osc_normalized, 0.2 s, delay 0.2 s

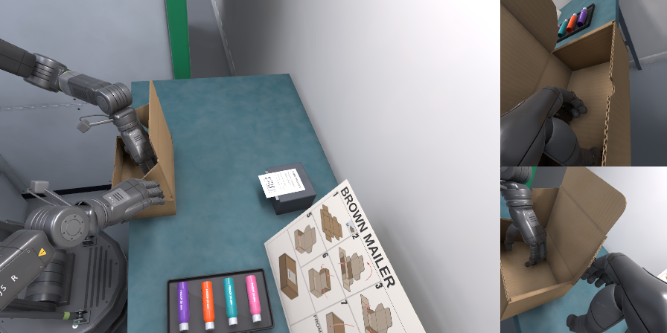R 440 -155 1009, 15 24 -96, 74 61 27, 60, tips 15 9 124, 20 83 125, 4 85 125, -13 85 122, -28 87 109. L 432 49 877, 0 0 -100, -52 85 0, 57, tips 15 -10 124, 21 -82 125, 4 -83 125, -12 -85 122, -28 -87 109. Base. Camera 555 -570 1671, 19 58 -79, 98 -20 9

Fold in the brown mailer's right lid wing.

[0.018, 0.181, -0.015, 0.049, -0.108, -0.278, -0.25, 0.000, 0.000, 0.000, 0.000, 0.000, 0.000, 0.000, 0.000, 0.000, 0.000, 0.000, 0.000, 0.000, 0.000, 0.000, -0.002, 0.000, 0.001, 0.000, 0.000, 0.000, -0.22, 0.000, 0.000, 0.000, 0.000, 0.000, 0.000, 0.000, 0.000, 0.000, 0.000, 0.000, 0.000, 0.000, 0.000, 0.000, 0.000, 0.000, 0.000]
